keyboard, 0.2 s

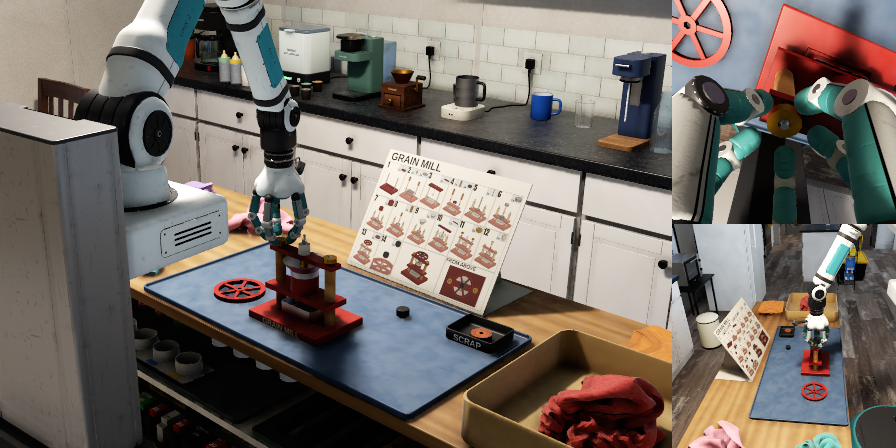R -114 622 1673, 0 100 0, 22 0 -97, 38, tips 0 -27 146, 25 -9 147, 16 21 147, -15 23 147, -26 -8 146. Base. Camera 804, 0 34 94, 100 0 0

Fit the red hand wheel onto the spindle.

> r30 q3 z11 thumb 0 -6 0 index 6 -2 0 middle 4 5 0 ring -4 5 0 little -6 -2 0
